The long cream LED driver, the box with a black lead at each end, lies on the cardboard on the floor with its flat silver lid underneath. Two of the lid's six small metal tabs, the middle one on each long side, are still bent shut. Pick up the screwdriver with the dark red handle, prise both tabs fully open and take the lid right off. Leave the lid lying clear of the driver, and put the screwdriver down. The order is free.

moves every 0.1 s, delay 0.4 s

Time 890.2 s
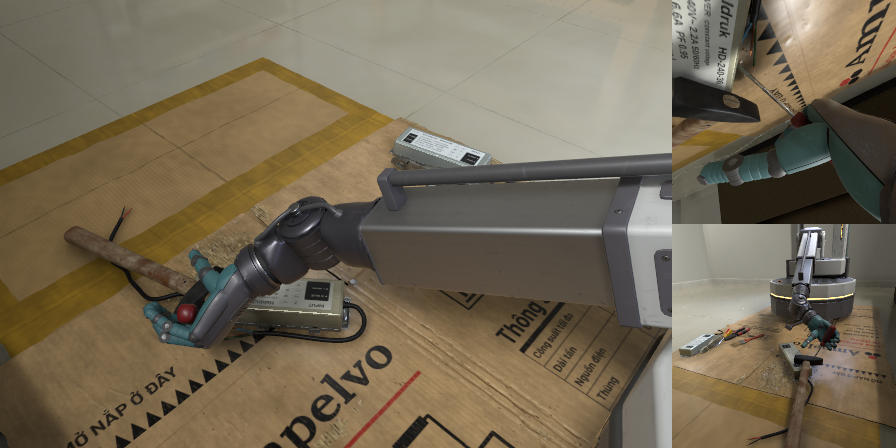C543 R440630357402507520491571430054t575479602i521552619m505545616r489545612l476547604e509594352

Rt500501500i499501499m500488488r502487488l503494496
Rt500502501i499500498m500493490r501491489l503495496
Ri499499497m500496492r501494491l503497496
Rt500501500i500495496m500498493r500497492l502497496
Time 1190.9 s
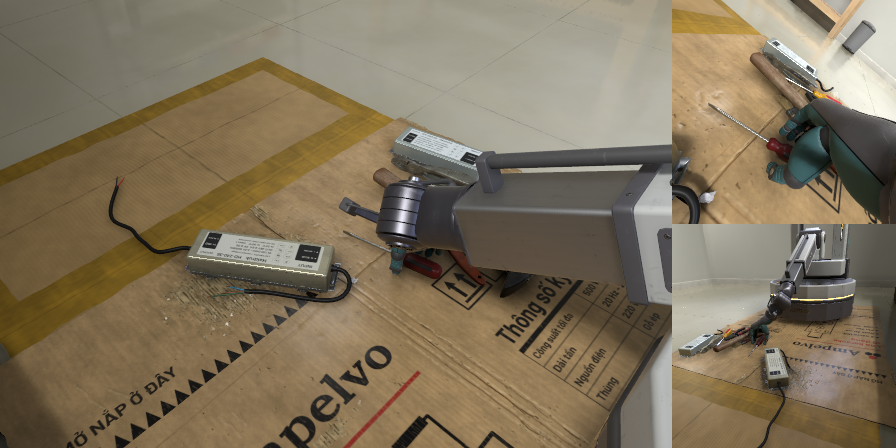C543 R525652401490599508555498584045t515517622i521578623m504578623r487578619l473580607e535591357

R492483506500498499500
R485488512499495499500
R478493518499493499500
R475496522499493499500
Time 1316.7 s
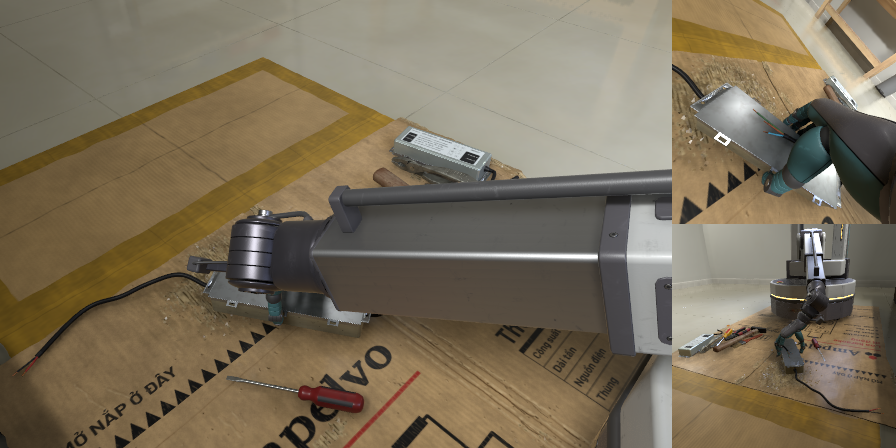C543 R478648378499600500522500598075t515508622i522595621m503599622r488595620l472595602e497589340

Rt501532493i499482502m501478499r500496500l500499500
Rt502535491m501482500r500496500l500498501
Rr500496500l500497501
hold
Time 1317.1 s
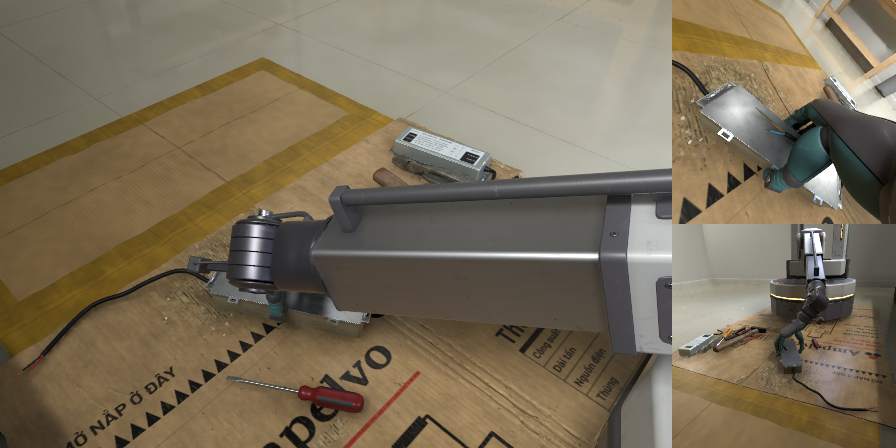C543 R478648378499600500522500598070t516511622i521594622m503597622r488593620l472593603e497588340

hold
Rm501481499r500495500
hold
hold
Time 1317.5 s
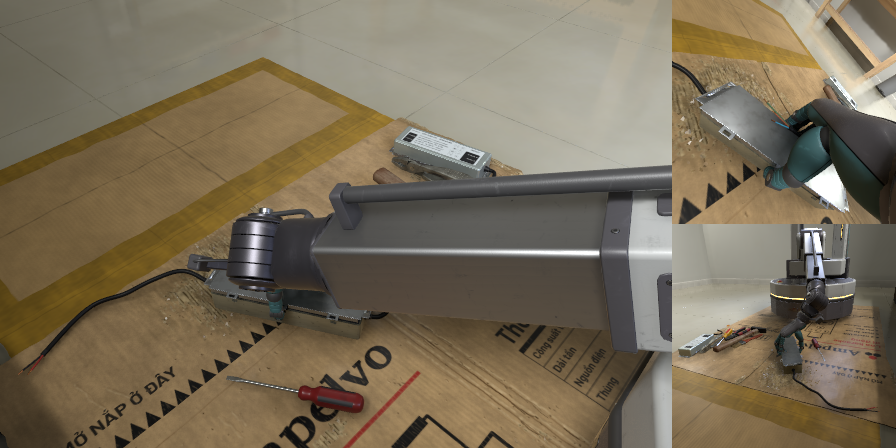C543 R478648378499600500522500598070t516511623i521594622m503597623r488591620l472591604e497589340

R500494500
R500488500
R500484500
R500487501i499483501r500495500l500499501
R501489501t501515494i500488499m500489498r500495500l500497501
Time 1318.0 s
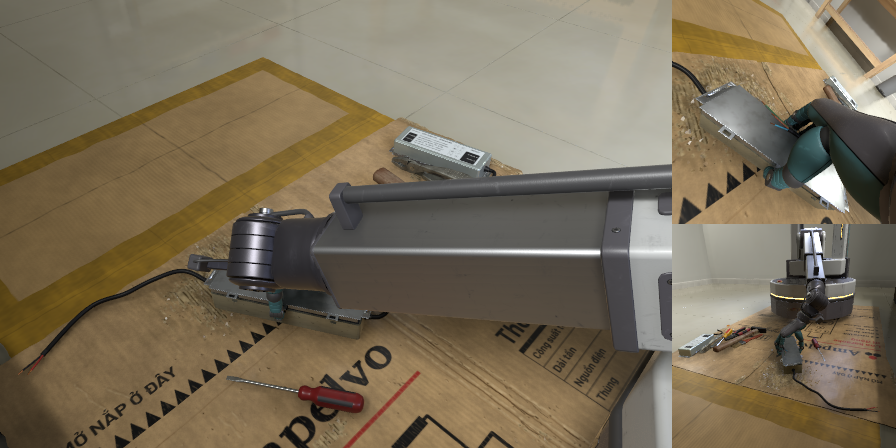C543 R478647378499600500522500598069t516511623i521593622m503596623r487590620l472590604e497588340

Rt500506498i500491500r500495500l500494502
Rt500507498i500488499m500490499r500495500l500491502
Rt501511496i500486496m500487498r500495499l500490502
Rt501513495i500486496m500487499r500495499l500489502
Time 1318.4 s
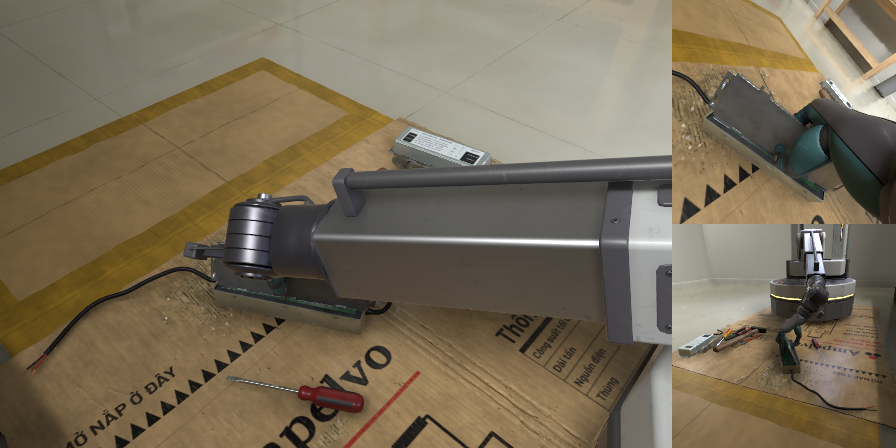C543 R478641378499600500522500598017t518545614i520576623m504577622r488584620l472589604e498583340

Rt501512495m500489499r500495499l500489501
Rt501511495i500491498r500495500
Rt502513493i500490497m501492498r500496500l501496500
Rt502514492m501491497r500496500
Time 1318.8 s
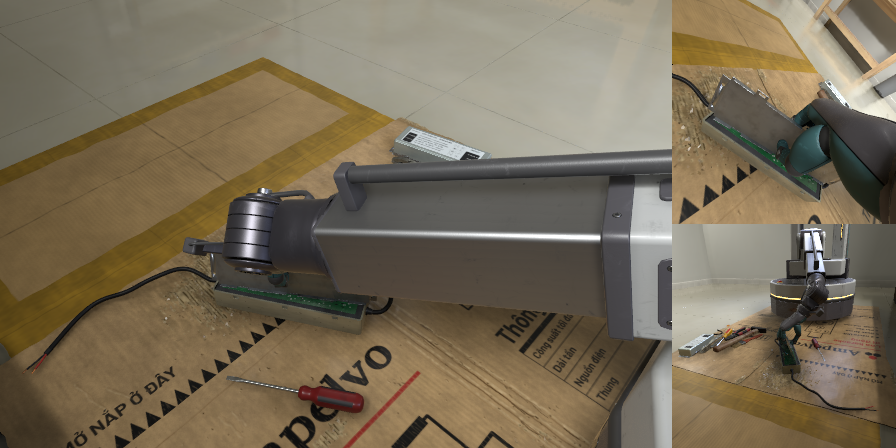C543 R478641378499600500522500598000t518552613i521563621m504564620r488578619l472578607e498583340

Ri499489497m501490497r500497500
Rt502515492r500497500l500499500
Rm500490496r500497500
Rt502516491i500488496m500489496r500497500
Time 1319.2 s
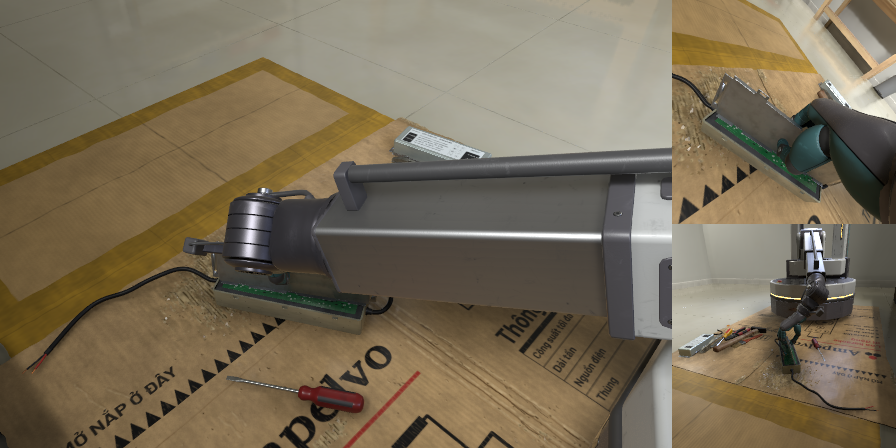C543 R478641378499600500522500598000t518552614i521562621m505562622r488572619l473572607e498583340

Ri500487496m500488496r500497500
hold
R500503500500501500500i500488496m500488495r500497500
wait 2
Rm501488494r500497500
R500502500
R500495500
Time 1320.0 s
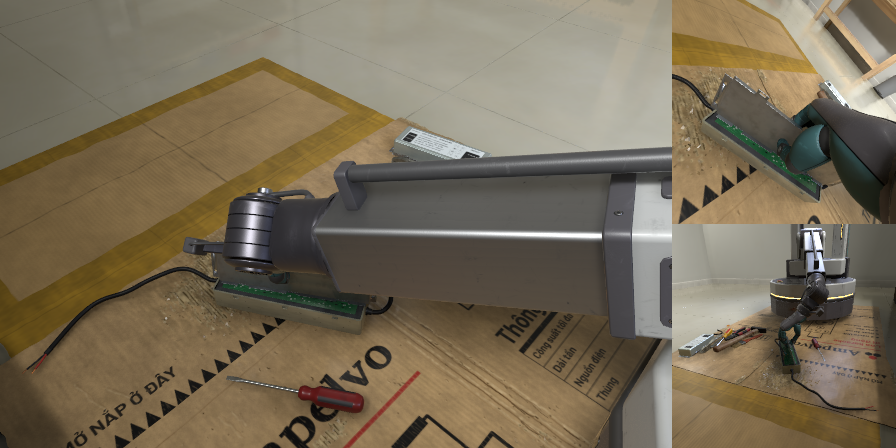C543 R478641378499600500522500598000t518552615i521562622m504562623r488565619l473571607e498583340

R500488500r500497499l499499500
R500480500m500488495r500497499l500497500
R500478500
R500480501l500496500
R500482501
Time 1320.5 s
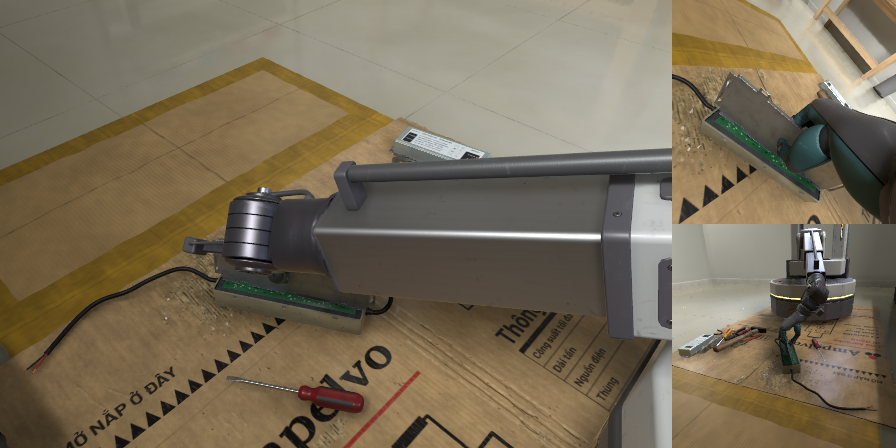C543 R478639378499600500522500597000t518552615i521563622m504560622r488562619l473570607e498580340

R501483500
R500485500
R500491500t501516490m501489495
hold
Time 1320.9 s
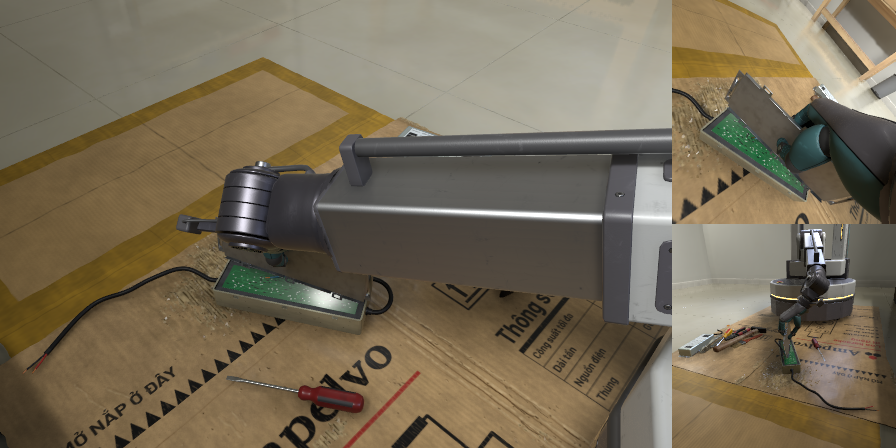C543 R478630378499600500523500597000t518552615i521564622m504560622r488560618l472566607e498573340

hold
hold
hold
hold
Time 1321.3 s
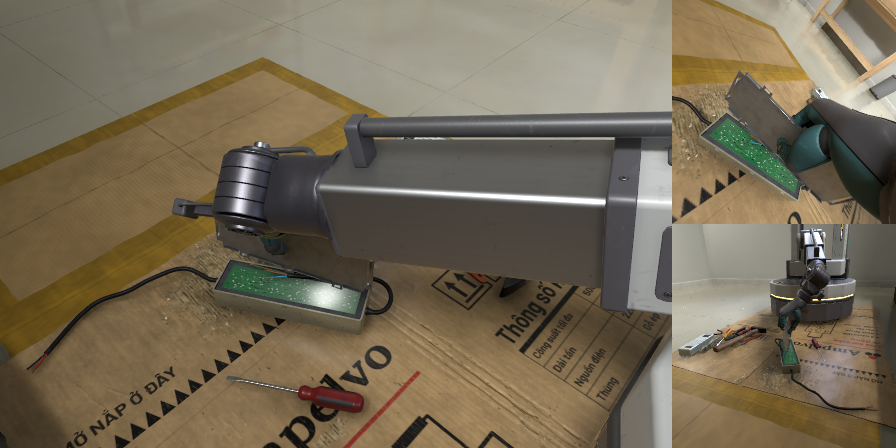C543 R478626378499600500523500597000t519553615i521564622m504560622r488560618l472566607e498569340

hold
R495500495500499500500t501517489m500488494
R489500489500498500500
R480500480500496501500
R473500473500495502500
R469500469499494502500
R466499466499494502500
R465499465499494502500
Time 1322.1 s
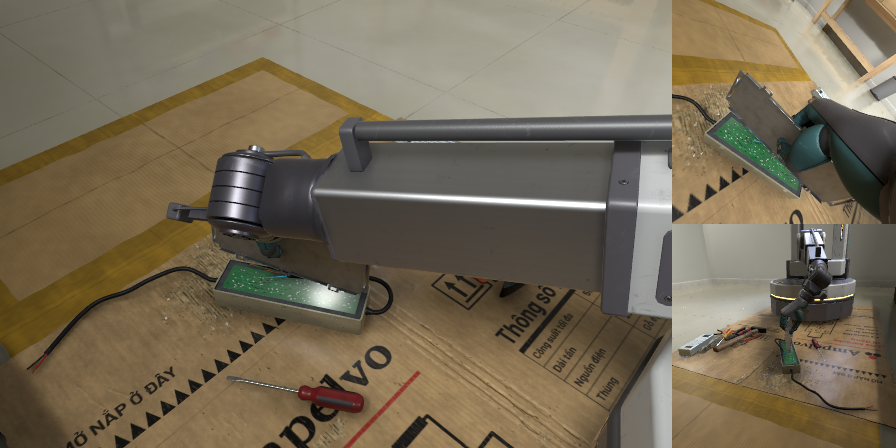C543 R475627375499600500521500598000t519553615i521564622m503559622r488560618l472566607e495570336

R465500465500494502500
R466500465500494502500t500517489i500486496m502487494
R467500465499494502500
R470504465499494502500
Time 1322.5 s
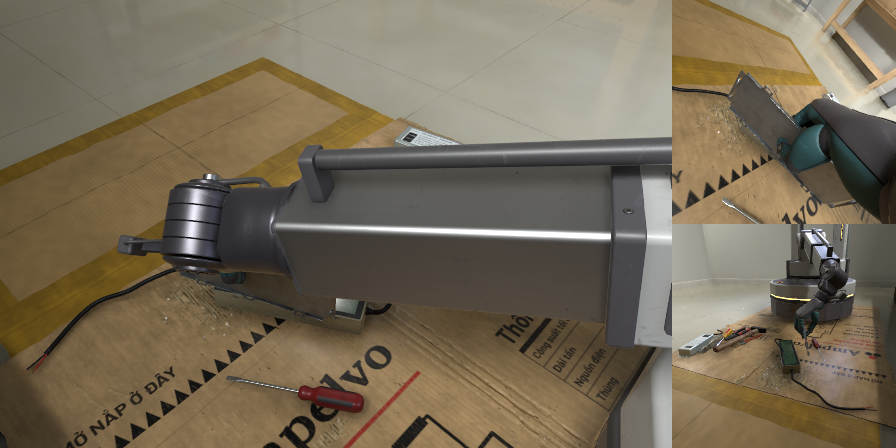C543 R462626362497600500512500599000t519553615i521564622m503559622r488560618l472566607e486570325

R475508465499495501500
R481513466
R487515468500499501500
R491518469
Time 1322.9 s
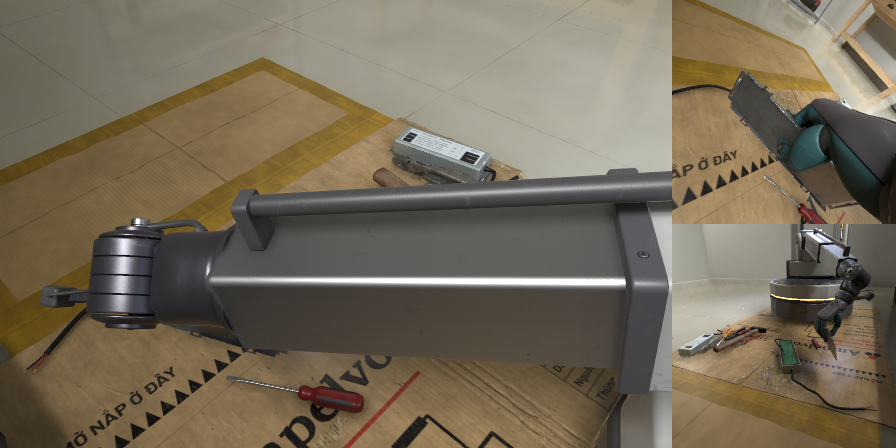C543 R448627347494600499504501600000t519553615i521564622m505559622r488560618l472566607e476571313

R493519471
R493519471
R494518473
R496518481
